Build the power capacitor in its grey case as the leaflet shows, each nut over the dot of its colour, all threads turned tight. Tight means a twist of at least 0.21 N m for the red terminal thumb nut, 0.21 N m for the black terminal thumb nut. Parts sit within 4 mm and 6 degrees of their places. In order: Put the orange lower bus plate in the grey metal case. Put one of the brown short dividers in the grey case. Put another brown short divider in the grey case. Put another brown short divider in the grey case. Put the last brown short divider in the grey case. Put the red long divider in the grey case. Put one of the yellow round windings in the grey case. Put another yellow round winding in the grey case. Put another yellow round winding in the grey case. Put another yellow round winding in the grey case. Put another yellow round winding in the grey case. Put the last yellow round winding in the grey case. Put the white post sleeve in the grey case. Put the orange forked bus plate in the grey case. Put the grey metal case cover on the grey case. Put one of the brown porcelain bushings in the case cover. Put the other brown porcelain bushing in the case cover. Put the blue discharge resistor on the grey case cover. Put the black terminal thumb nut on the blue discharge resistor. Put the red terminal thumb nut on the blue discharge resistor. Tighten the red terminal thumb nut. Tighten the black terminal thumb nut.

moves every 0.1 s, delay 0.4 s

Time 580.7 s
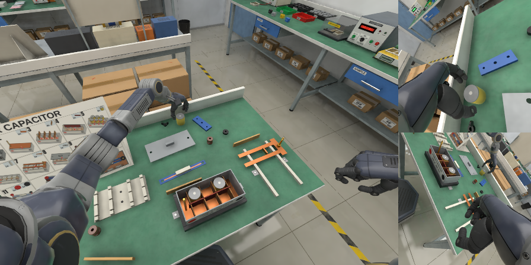C549 R603612299500600500414500552012t517527606i517566608m506544574r490540566l478540559e616600225 L477646406500600500440500420062t515492625i524415625m507415626r490459566l479460559e430598315 E506550

L499504499t500495500i500505500m500505500
L499509498
L500511498i500505500m500505500e501501500
L499510499t500496500i500505500m500505500
L499506499t500496500i500505500m500506500
Lt500496500i500505500m500506500
Lt500496500i500505500m500506500
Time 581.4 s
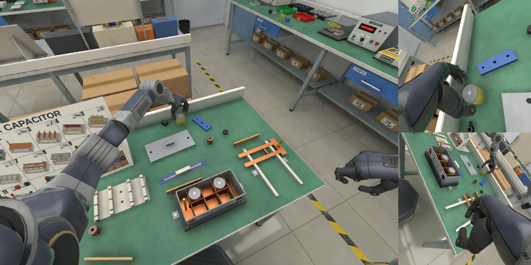C549 R603612299500600500414500552012t517527606i517566608m506544574r490540566l478540559e616600225 L478649406500600500440500420054t515488625i524419625m507419626r490459566l479460559e431599315 E506550

L499499499t500496500i500505500m500506500
Lt500496500i500505500m500506500
Lt500500499i500505500m500500499
Lt500496500i500501500m500502499
Lt501488498i499503499m499505498r500500498l500500499
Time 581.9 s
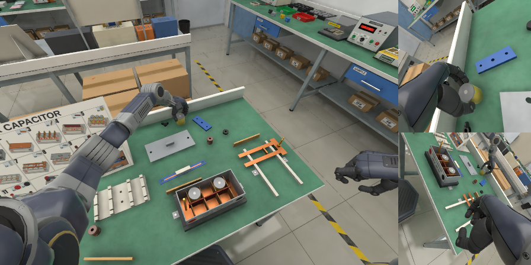C549 R603612299500600500414500552012t517527606i517566608m506544574r490540566l478540559e616600225 L478651406500600500440500420041t515483625i524426625m507427626r490459566l479460559e431599315 E506550

Lt501482497i499505498m499508498r500500497l500500497
Lt501486498i499505499m500506499
Li499507499m500507498r500500497
L499499499m500508498r500500497l501499498
L499497499l501499498
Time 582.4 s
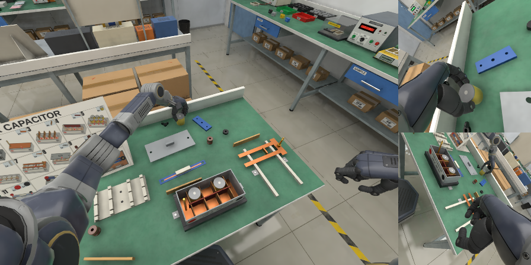C549 R603612299500600500414500552012t517527606i517566608m506544574r490540566l478540559e616600225 L478651406500600500440500420038t515482624i524429625m506429625r490459565l479460559e431599315 E506550

L500485497m500507498r500500497l501499498
L504473492500501500500i500506499l500500498
L515471476501507500500
L526475459500512500500t500485497i499507498m500507498r500499497l500500498
L532481450499514500500t500483496m500508497e490510489
L534484448499515500500t500481496i499508498m500509497l500499498e492509490
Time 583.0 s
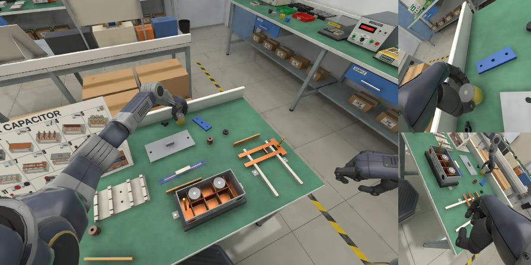C549 R603612299500600500414500552012t517527606i517566608m506544574r490540566l478540559e616600225 L478648406500600500440500420037t515482625i523429625m506430625r490459560l479459555e430599315 E506550

L534486447499515499500r500499499e496509492
L534486447499515499500e500507494
L534487447499515500500r500499499e503505497
L535486447499515500500e506504500
L535486447499516500500e508502502
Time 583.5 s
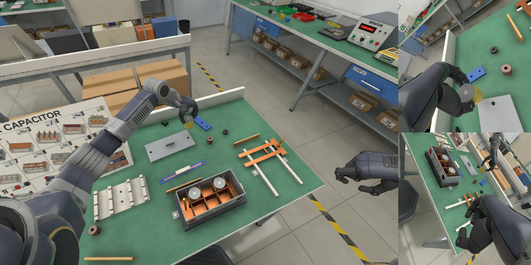C549 R603612299500600500414500552012t517527606i517566608m506544574r490540566l478540559e617600225 L493635382500600501423500436037t515481624i524429625m506429625r490459557l478459551e424604309 E506550

L534486448499515500500e510500504
L534486448499515500500e513499506
L533486447500515500500e516498508
L533485448500515499500e519495510
L534485448499515499500
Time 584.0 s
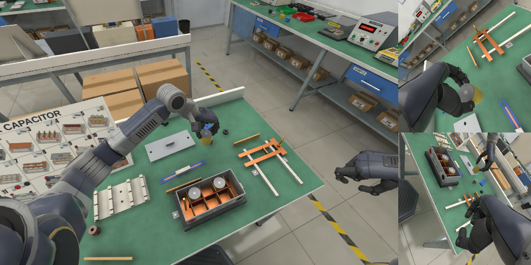C549 R603612299500600500414500552012t517527606i517566608m506544574r490540566l478540559e616600225 L512628354500600500408500460037t514481624i524429625m507429625r490458556l478458551e427606309 E506550

L533486448499515500500
L533486448499514500500
L533488449500514500500
L530492452500514500500
L519505467500510499500e519499501
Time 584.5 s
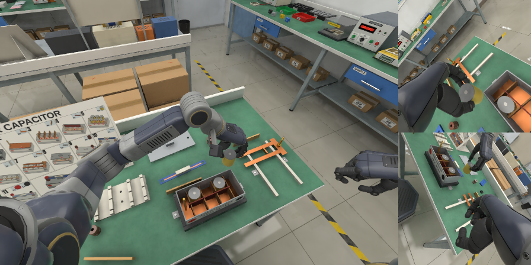C549 R603612299500600500414500552012t517527606i517566608m506544574r490540566l478540559e616600225 L531621325500600500401500488037t514481624i524429625m507429625r490458556l478458551e439604314 E506550

L508516484t502482496r499499500e504506496
L501513495
L499504499
hold
hold
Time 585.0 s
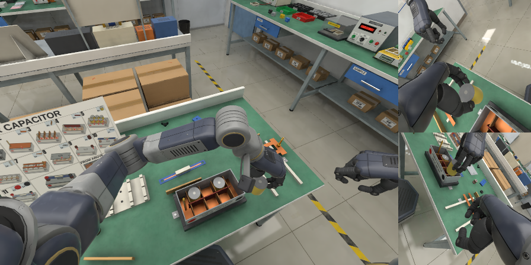C549 R603612299500600500414500552012t517527606i517566608m506544574r490540566l478540559e616600225 L546619303499600500401499510037t514481624i524429625m507429625r490458556l478458551e451602316 E506550

hold
B498500508
B494501521
B491502536
B488503548
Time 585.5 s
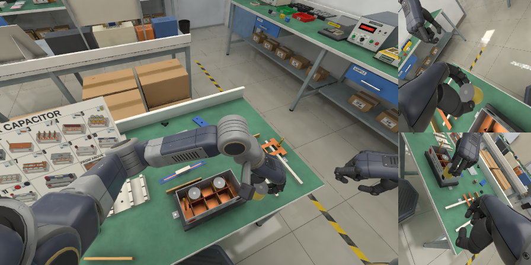C549 R603612299500600500414500551012t517527606i517566608m506544574r490540566l478540559e616600225 L547621302500600500401500510037t515481624i524429625m507430625r490457556l478458551e451603316 E506550

B485504559
B482504566
B481504570
B482504571
B483504569
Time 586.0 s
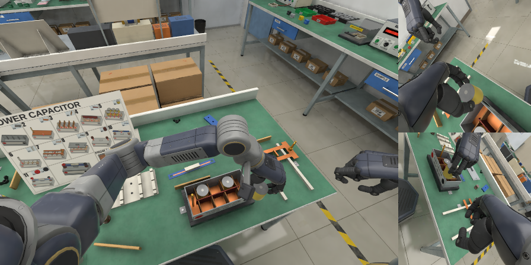C549 R603612299500600500414500552012t517527606i517566608m506544574r490540566l478540559e616600225 L546621302500600500401500510037t515481624i524429625m507429625r490457556l478458551e451603315 E506550

B484503564
B486503555
B489503543
B492502530
B496501516
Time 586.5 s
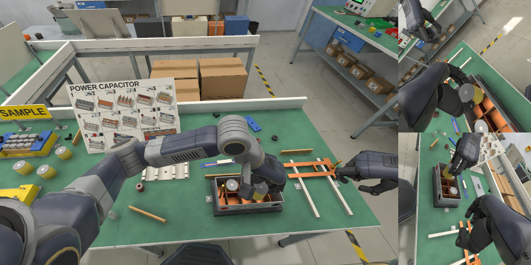C549 R603612299500600500414500552012t517527606i517566608m506544574r490540566l478540559e616600227 L547621302500600500401500510037t515481624i524429625m507430625r490457556l478458551e449603314 E506550

hold
hold
hold
hold
L498500498
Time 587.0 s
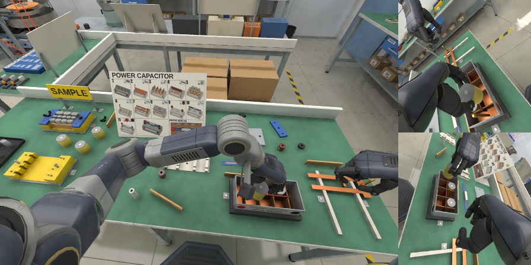C549 R603612299500600500414500552012t517527606i517566608m506544574r490540566l478540559e617600226 L547621302500600500401500510037t515481624i524429625m507430625r490457556l478458551e452603316 E506550

L499507498
L499515498
L499517498
L499514498500501500500
L499508499
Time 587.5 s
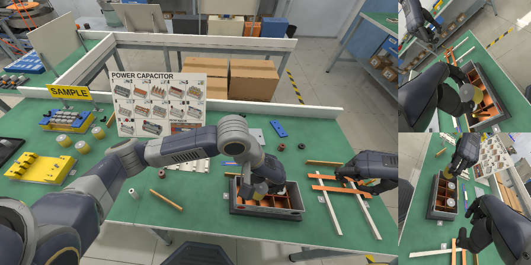C549 R603612299500600500414500552012t517527606i517566608m506544574r490540566l478540559e616600225 L547622302500600500401500510037t515481624i524429625m507430625r490457556l478458551e451603316 E506550

hold
hold
hold
hold
hold
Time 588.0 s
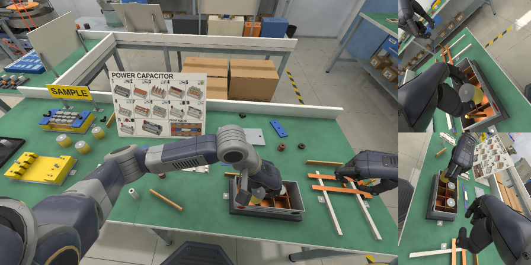C549 R603612299500600500414500552012t517527606i517566608m506544574r490540566l478540559e616600225 L547629302500600500401500511037t515481624i524429625m507430625r490457556l478458551e449607313 E506550

L498499499
hold
L498499499
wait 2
L500501499501500500500
L501504499502499500500
L500507498
L499509499t500482496i498509498
L499511499
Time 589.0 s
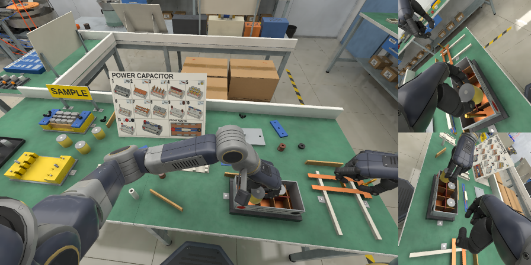C549 R603612299500600500414500552012t517527606i517566608m506544574r490540566l478540559e616600225 L546629302500600500401500511037t515481624i524429625m507430625r490457556l478458551e449607313 E506550

L499513499
L499514500
L499512500
L499507499
hold
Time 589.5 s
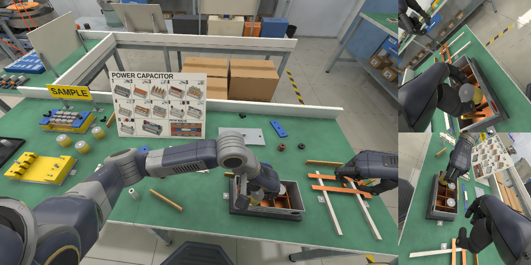C549 R603612299500600500414500552012t517527606i517566608m506544574r490540566l478540559e616600225 L547634301500600501401500510037t515481624i523429625m507430625r490457556l478458551e448610310 E506550

hold
hold
L499506499
L499513499
L498515499e496504496
